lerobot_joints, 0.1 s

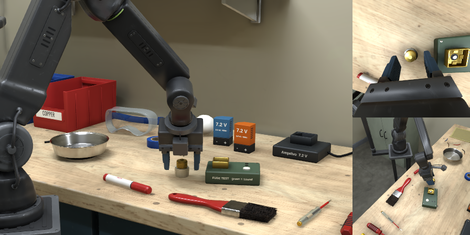R joints -20 21 116 37 34 -84, 371 163 42, 11 41 -91, 96 -26 0, 56. Camera 92 -1075 440, 21 95 -23, 98 -21 0
{"j1.pos": -20.3, "j2.pos": 20.6, "j3.pos": 115.6, "j4.pos": 37.4, "j5.pos": 34.3, "j6.pos": -84.1, "grip.pos": 59}

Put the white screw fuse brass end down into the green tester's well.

{"j1.pos": -20.4, "j2.pos": 22.8, "j3.pos": 115.6, "j4.pos": 39.5, "j5.pos": 32.5, "j6.pos": -86.4, "grip.pos": 47}
